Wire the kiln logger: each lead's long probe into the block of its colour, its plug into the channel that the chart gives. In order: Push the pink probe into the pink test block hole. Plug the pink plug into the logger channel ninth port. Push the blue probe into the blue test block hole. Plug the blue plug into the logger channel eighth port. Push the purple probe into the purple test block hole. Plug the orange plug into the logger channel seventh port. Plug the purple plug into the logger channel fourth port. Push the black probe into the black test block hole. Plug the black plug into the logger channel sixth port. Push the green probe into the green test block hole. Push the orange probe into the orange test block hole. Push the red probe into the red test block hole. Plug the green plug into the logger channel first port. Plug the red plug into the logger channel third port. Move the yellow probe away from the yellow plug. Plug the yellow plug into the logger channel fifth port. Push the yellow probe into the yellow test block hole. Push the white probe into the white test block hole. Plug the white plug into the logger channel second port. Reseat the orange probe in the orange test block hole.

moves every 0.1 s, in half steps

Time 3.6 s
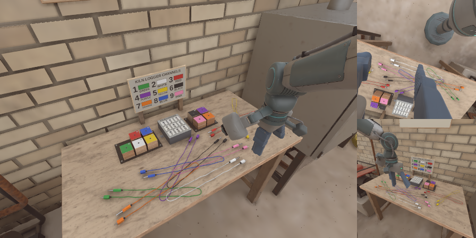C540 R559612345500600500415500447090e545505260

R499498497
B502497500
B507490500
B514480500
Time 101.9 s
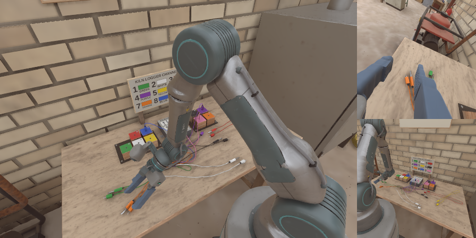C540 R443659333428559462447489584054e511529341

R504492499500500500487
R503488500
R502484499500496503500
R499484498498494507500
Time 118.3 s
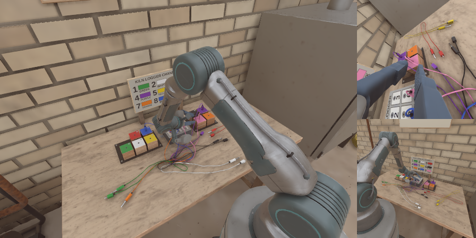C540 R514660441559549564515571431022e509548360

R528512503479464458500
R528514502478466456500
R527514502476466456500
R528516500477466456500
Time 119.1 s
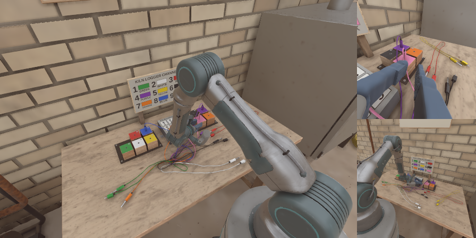C540 R524667442552539576576521438022e511554366

R520524501480474463500
R520526500483478469500
R516530499488486479500
R514532499493492489500
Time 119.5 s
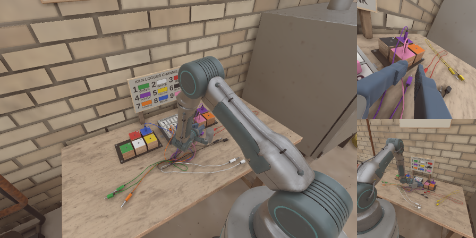C540 R528674442547537580588491453022e512558370

R508522499
R502512499
hold
hold
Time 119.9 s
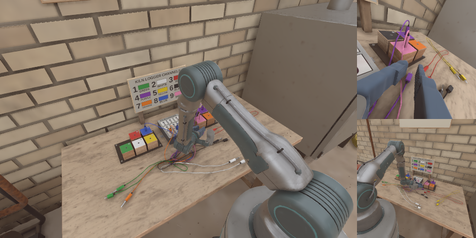C540 R529678442547537580588489454022e512561371

hold
hold
R502498499
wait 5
R499496498
hold
hold
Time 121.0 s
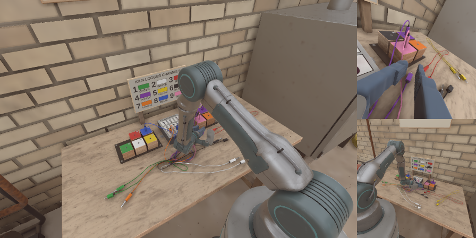C540 R529677442547537580588489454022e512561371

hold
R505504504
R510512509500502500500
R513522512500504500500
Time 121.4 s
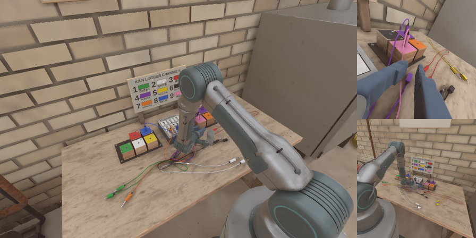C540 R529679443547537580588489453022e512562372

R511532511500506500500
R509534506
R506530501
R502520499
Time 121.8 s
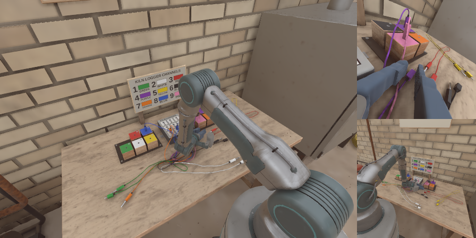C540 R531686445549537579586489451022e512569375

R500512498500500500494
R500508498
R500508498
hold
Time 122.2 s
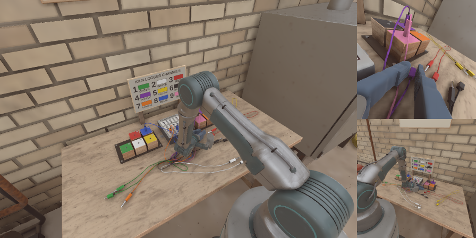C540 R531687445549537579586490451015e511571375

hold
R503504497498498500492
R503504497498498500492
R503504495496500499493
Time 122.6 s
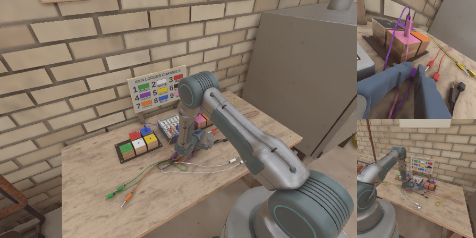C540 R531687445549537579587490451013e512571376

R503504495496500497494
R503504495498500498494
hold
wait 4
R503500495
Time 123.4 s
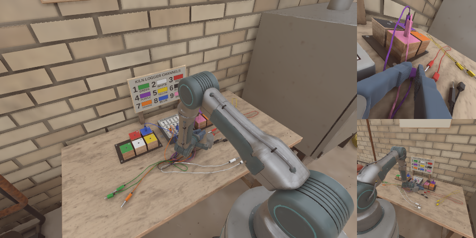C540 R531687445549536579587490451013e511571375

R503494495
R503480495
R501466496
R497444495
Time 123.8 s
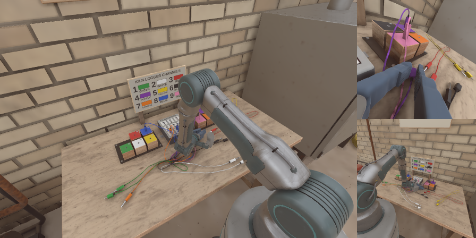C540 R531684445549537579587489451013e512568374

R496428493502504500500
R492408490502510499500
R486400489502516499500
R481396483500524498500
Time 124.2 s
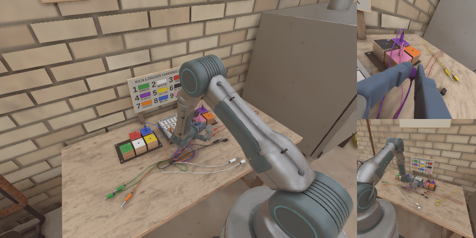C540 R529667443554536576584489446013e513554368

R478400481498530500500
R474410479493532503500
R473420478487534508500
R472432479482532514500
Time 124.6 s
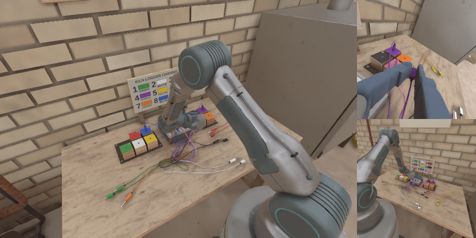C540 R524649439568541561570488430013e513543359

R471442479480530518500
R472452481477528523500
R469458482474526526500
R468464483472522529500
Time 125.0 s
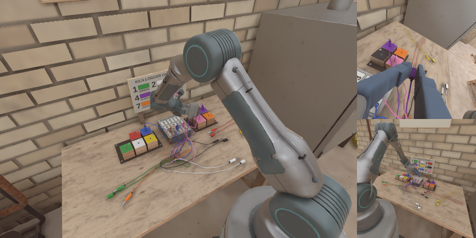C540 R517639435570560539557485419013e517536356

R466468484471520533500
R465472486470516537500
R463476487468514540500
R461482490467510541500
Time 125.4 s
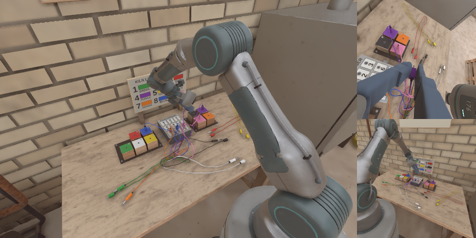C540 R509633432556581516552481417013e522532356

R458486492466508543500
R456492494469506545500
R455498496468504547500
R452504500470500549500
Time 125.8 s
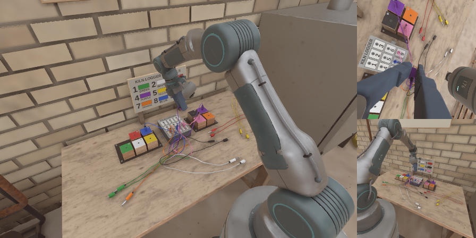C540 R500632431529596494555478419013e527533360

R449512507471498552500
R447522512473498553500
R446534520476498553500
R446552530482496548500
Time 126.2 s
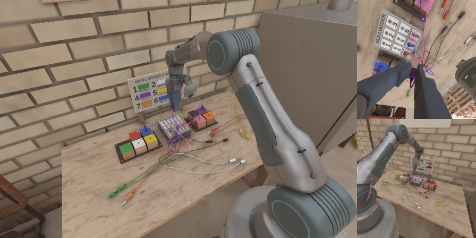C540 R488636434494597476563485424013e531540369

R446566538487496542500
R454572540492498527500
R466568537498500514500
R477554528
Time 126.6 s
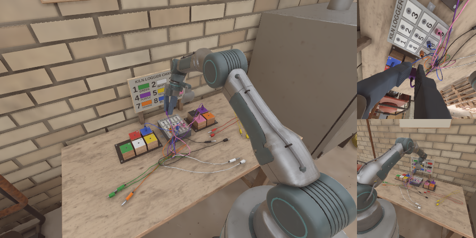C540 R478649443475592469568494427013e531557380

R487538518
R493522510
R496512504
hold
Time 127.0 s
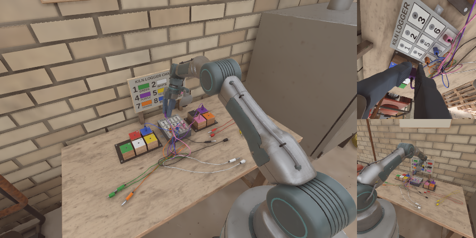C540 R476655446474592470567494426013e529564383

hold
hold
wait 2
R503510497
R503522497499500499500
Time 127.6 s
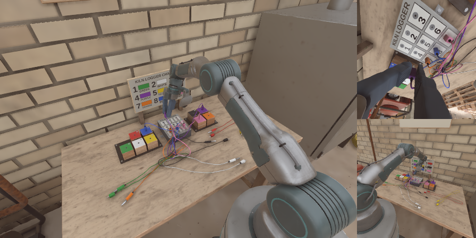C540 R476655446474592470567495426013e529564383

R501534496
R500540497
R500542497
R501538496
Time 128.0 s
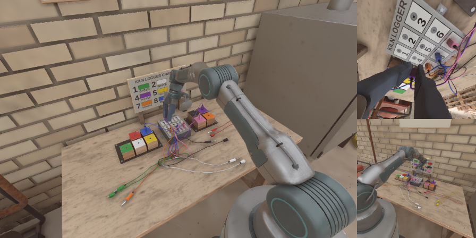C540 R476664446475592469567493426013e528570384

R501530496
R501524496
R500518497
R500514497
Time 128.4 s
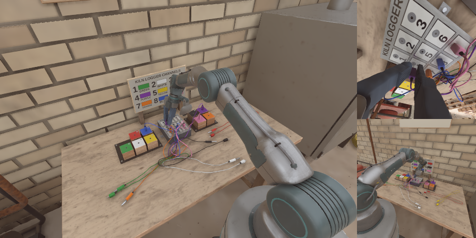C540 R476670446475592469567493426013e528573385

R500512497
R501512496
hold
hold
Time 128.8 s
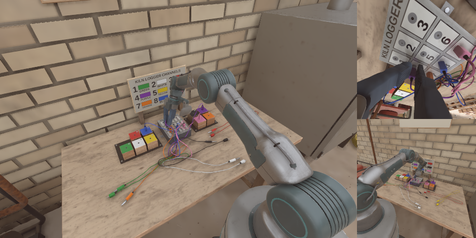C540 R476672446474592469567494426013e528574386

hold
R506508497511500488500
R507514498520498478500
R507520495519498479500
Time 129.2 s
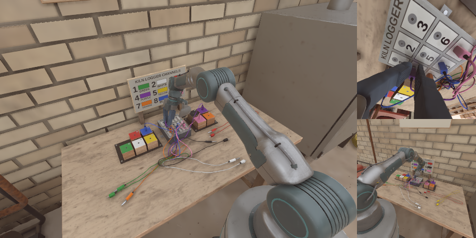C540 R476673446478594473567495426013e526571384

R507524493
R510530493501500496500
R508534491
R508528491
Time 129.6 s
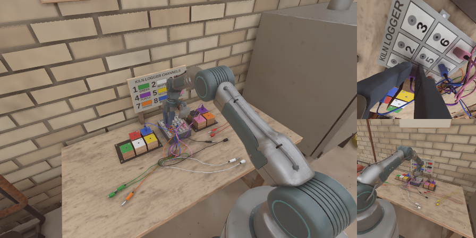C540 R476675446483596480567497426013e525569383

hold
hold
R504512493
R503502494498500496510
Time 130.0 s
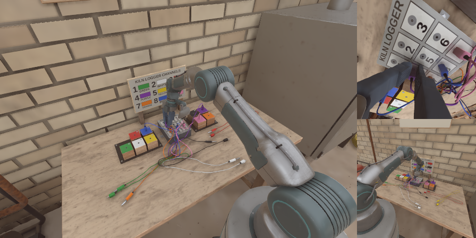C540 R476675446483596480567496426012e525570383

R501500496498500496506
hold
hold
hold
R503494497500500500500
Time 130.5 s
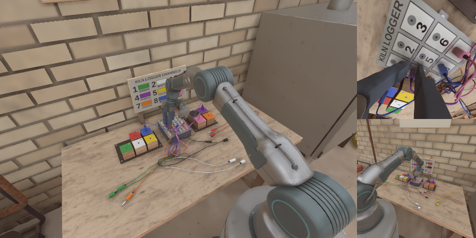C540 R477675446485597479567495426019e524570383

R506486497
R508468500
R510448498
R511426497
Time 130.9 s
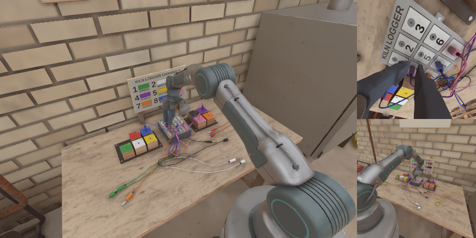C540 R477671446485597479567495426019e525566382

R517410494501502496500
R535416486506508481500
R556434478508516464523
R569458473510520453500
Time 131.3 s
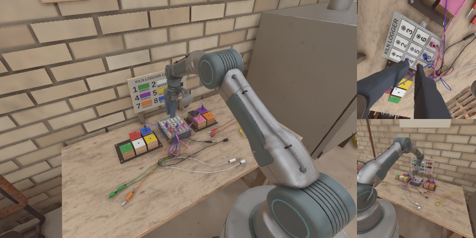C540 R483655445492598482564492423019e527553376

R577478470511522446500
R580494468513520444500
R580500469516518445500
R579508470519516445500
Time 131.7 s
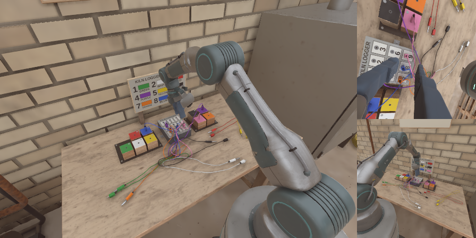C540 R498651439525596489546478414042e524547370

R580512469520514444500
R580518471524512444500
R579524472526508443500
R579532471527502444500
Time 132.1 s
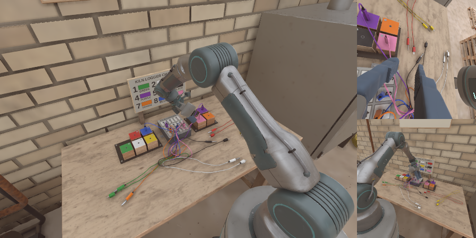C540 R516655433562578500526479406042e519548368

R579538471528496447500
R575544471526492450500
R567552475523488453500
R554562479518486461500
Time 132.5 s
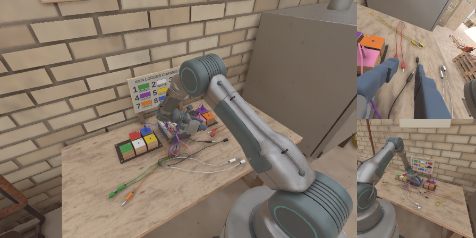C540 R531664427585551515525488404042e512557369

R541564484511488470500
R527554490506492483500
R515540494
R507524496
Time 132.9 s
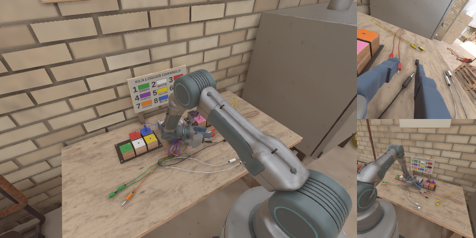C540 R537675425590537523529489405042e508569372

R502512496
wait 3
R502498499
hold
hold
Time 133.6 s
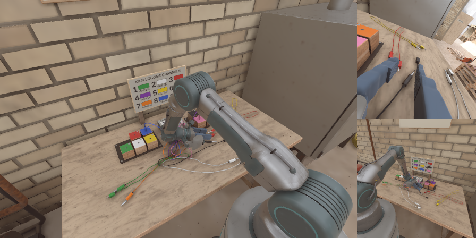C540 R537677425590537523529489405042e508570372

R504504500500498500483
R509512499
R511524498500496500500
R509532500
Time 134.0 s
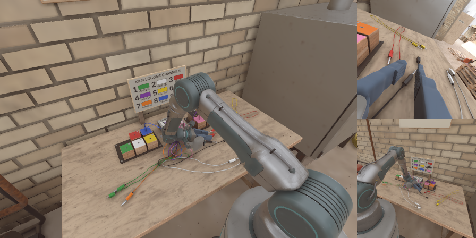C540 R539680425589537524530489405025e508572373

R506534499
R504528500
R502518499
R501510497500498500491
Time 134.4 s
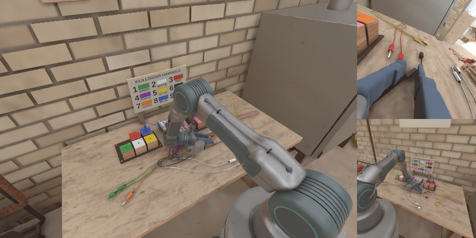C540 R539686426589537525531489406025e507577374

R501506497
R501506497
R502504499
hold
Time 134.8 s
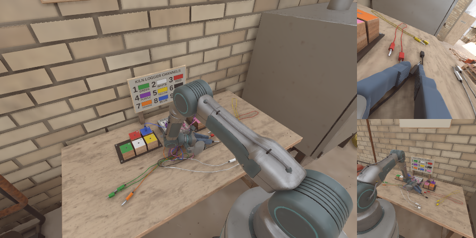C540 R539687426589537526532489406015e507578375

R502502499500500500492
R502502499500500500492
R501502497500500500495
hold
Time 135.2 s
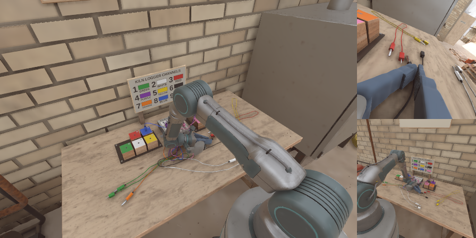C540 R539687426589537526532489406000e507579375

hold
hold
hold
hold
R501496497499500503516
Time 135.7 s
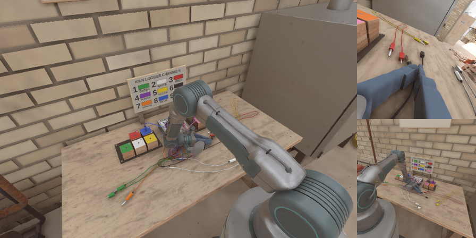C540 R539687426589536526532489406000e507579375

R501488497499500503535
R501474497
R504462498
R502458499
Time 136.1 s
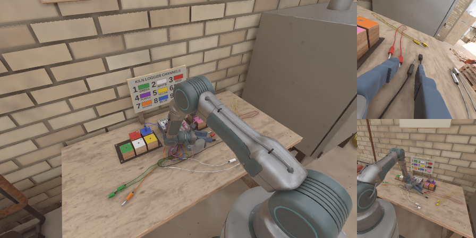C540 R539682426589538526532489406041e508574374

R502462499
R501474497
R501486497
hold
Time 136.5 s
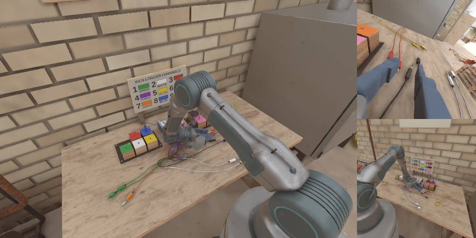C540 R539678425589538526532489406041e508570373

R502496499
hold
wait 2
R504498500500502500500
R510500501500504500500
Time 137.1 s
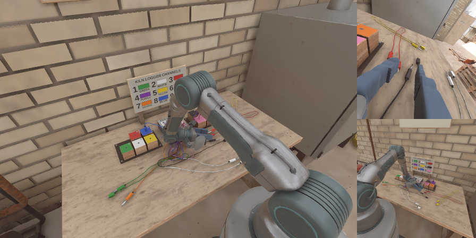C540 R539678426589537525531489406041e509570373

R517502502500506500500
R519504501500508500500
R516502500
R509502499500504500500
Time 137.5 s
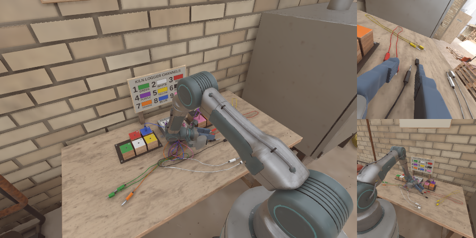C540 R543679426590537521527489404041e510571375

hold
hold
R502498499
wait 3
R505500501502502499480
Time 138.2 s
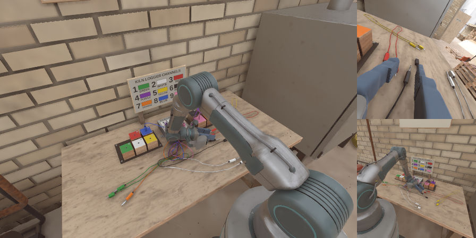C540 R543679426591537520526489404041e511572375

R509506504
R513518506500504500500
R513526506
R511528503500502500500
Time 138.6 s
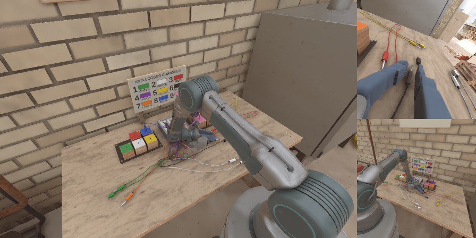C540 R545684428591537518524489404021e512575377

R504524500
R501516497
R499510498500500500495
R500506500
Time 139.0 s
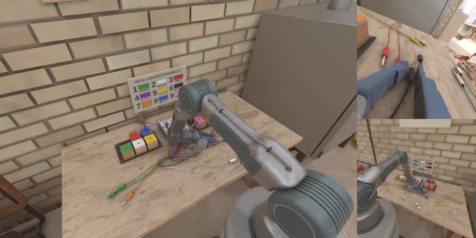C540 R545687428591537518524489403016e511579378

R501506497
hold
hold
R502504499498500501484
